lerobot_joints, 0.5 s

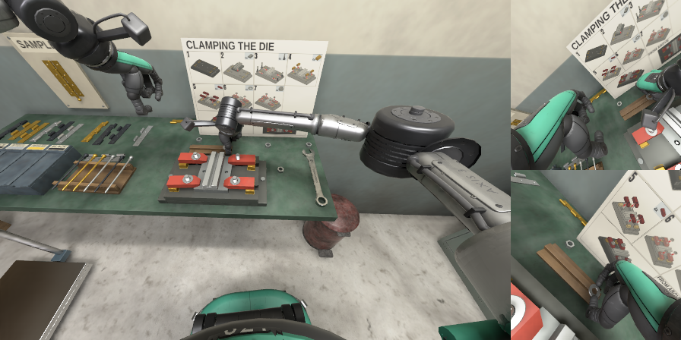R joints 89 14 -92 79 48 -67 69, 601 43 12, 0 0 -100, 100 9 0, 10, tips 18 29 107, 18 64 108, 6 44 66, -10 41 59, -21 41 53. L joints 120 59 -99 108 78 -68 45, 555 201 203, 1 0 -100, -99 13 -1, 23, tips 16 -20 107, 17 -73 108, 6 -43 74, -10 -40 66, -21 -39 59. Torso joints 230. Base. Camera 143 -8 427, 64 -7 -76, -9 -100 1
{"right_j1.pos": 88.6, "right_j2.pos": 14.2, "right_j3.pos": -92.4, "right_j4.pos": 78.9, "right_j5.pos": 47.5, "right_j6.pos": -67.3, "right_j7.pos": 69.0, "right_grip.pos": 11, "right_thumb_x.pos": 17.5, "right_thumb_y.pos": 28.6, "right_thumb_z.pos": 106.5, "right_index_x.pos": 17.9, "right_index_y.pos": 63.7, "right_index_z.pos": 108.1, "right_middle_x.pos": 6.1, "right_middle_y.pos": 44.0, "right_middle_z.pos": 65.7, "right_ring_x.pos": -9.6, "right_ring_y.pos": 40.7, "right_ring_z.pos": 58.6, "right_little_x.pos": -21.2, "right_little_y.pos": 40.6, "right_little_z.pos": 53.1, "left_j1.pos": 120.0, "left_j2.pos": 58.8, "left_j3.pos": -99.3, "left_j4.pos": 108.0, "left_j5.pos": 77.7, "left_j6.pos": -68.1, "left_j7.pos": 45.3, "left_grip.pos": 24, "left_thumb_x.pos": 16.4, "left_thumb_y.pos": -20.1, "left_thumb_z.pos": 106.7, "left_index_x.pos": 16.7, "left_index_y.pos": -72.9, "left_index_z.pos": 108.0, "left_middle_x.pos": 6.4, "left_middle_y.pos": -43.4, "left_middle_z.pos": 73.7, "left_ring_x.pos": -9.7, "left_ring_y.pos": -40.3, "left_ring_z.pos": 65.7, "left_little_x.pos": -21.1, "left_little_y.pos": -39.0, "left_little_z.pos": 59.3, "t1.pos": 230.1, "forward.pos": 0.0, "left.pos": 0.0, "turn_left.pos": 0.0}

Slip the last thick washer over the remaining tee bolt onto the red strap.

{"right_j1.pos": 94.3, "right_j2.pos": 20.2, "right_j3.pos": -89.2, "right_j4.pos": 89.0, "right_j5.pos": 53.4, "right_j6.pos": -71.9, "right_j7.pos": 65.2, "right_grip.pos": 0, "right_thumb_x.pos": 17.3, "right_thumb_y.pos": 30.9, "right_thumb_z.pos": 105.0, "right_index_x.pos": 18.2, "right_index_y.pos": 58.8, "right_index_z.pos": 106.3, "right_middle_x.pos": 6.1, "right_middle_y.pos": 44.5, "right_middle_z.pos": 64.7, "right_ring_x.pos": -9.7, "right_ring_y.pos": 41.7, "right_ring_z.pos": 57.8, "right_little_x.pos": -21.2, "right_little_y.pos": 41.6, "right_little_z.pos": 52.1, "left_j1.pos": 120.0, "left_j2.pos": 58.7, "left_j3.pos": -99.3, "left_j4.pos": 108.0, "left_j5.pos": 77.7, "left_j6.pos": -68.1, "left_j7.pos": 45.4, "left_grip.pos": 24, "left_thumb_x.pos": 16.3, "left_thumb_y.pos": -19.5, "left_thumb_z.pos": 107.3, "left_index_x.pos": 16.7, "left_index_y.pos": -73.0, "left_index_z.pos": 108.0, "left_middle_x.pos": 6.4, "left_middle_y.pos": -43.8, "left_middle_z.pos": 73.4, "left_ring_x.pos": -9.7, "left_ring_y.pos": -40.4, "left_ring_z.pos": 65.9, "left_little_x.pos": -21.5, "left_little_y.pos": -39.0, "left_little_z.pos": 59.0, "t1.pos": 230.2, "forward.pos": 0.0, "left.pos": 0.1, "turn_left.pos": 0.0}
